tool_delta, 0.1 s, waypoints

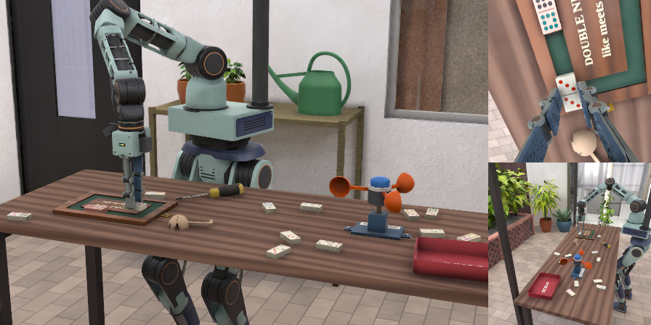R -284 531 1733, 0 100 0, 36 0 93, 27. Base. Camera 590, 0 24 97, 100 0 0

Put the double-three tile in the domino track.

R503499514500500500473 B500500500
